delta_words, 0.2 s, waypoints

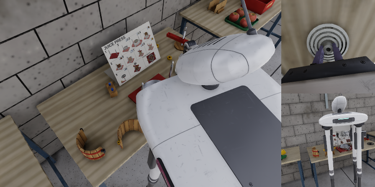R 328 1060 991, 1 100 -1, 86 -1 -50, 28. Base. Camera 1806, 0 81 59, 100 0 0

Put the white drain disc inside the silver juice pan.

R up 5 close 28 B500500500
